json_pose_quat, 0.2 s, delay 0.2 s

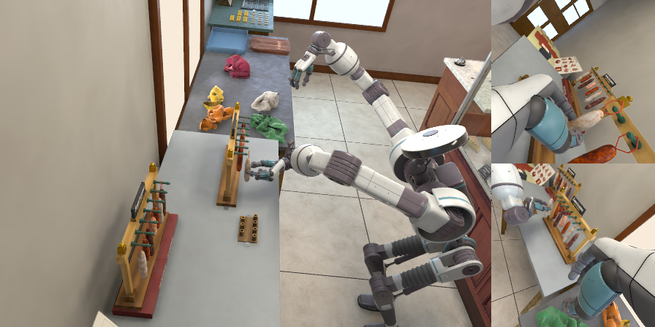R 655 -604 344, 1 0 -100, 77 64 0, 37, tips 22 29 153, 30 87 155, 6 86 154. L 881 -47 172, 100 5 -3, 6 -100 6, 10, tips 22 -36 153, 24 -78 155, 9 -56 78. Base. Camera 907 1361 1332, 0 -78 -62, -99 -6 8
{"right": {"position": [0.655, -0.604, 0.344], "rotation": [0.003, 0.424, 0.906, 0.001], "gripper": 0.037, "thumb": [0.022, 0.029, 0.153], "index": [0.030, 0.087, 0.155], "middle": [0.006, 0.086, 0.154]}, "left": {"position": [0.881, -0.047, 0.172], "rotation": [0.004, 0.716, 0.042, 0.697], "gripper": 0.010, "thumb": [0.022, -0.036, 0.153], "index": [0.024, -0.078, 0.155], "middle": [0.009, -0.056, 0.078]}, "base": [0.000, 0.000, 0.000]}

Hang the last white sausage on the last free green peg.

{"left": {"position": [0.915, -0.046, 0.168], "rotation": [0.003, 0.717, 0.046, 0.696], "gripper": 0.000, "thumb": [0.025, -0.046, 0.150], "index": [0.025, -0.068, 0.152]}}
